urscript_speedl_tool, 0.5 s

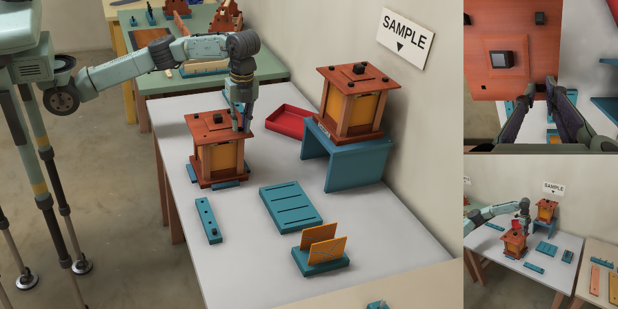R 36 664 1052, 0 100 0, 96 0 29, 19. Base. Camera 859, 1 59 81, 100 -2 0

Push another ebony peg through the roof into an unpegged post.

speedl(in_tool([-0.003, 0.003, -0.022, 0.00, 0.00, 0.00]), a=5)
rq_move(214)
set_base([0.000, 0.000, 0.000])
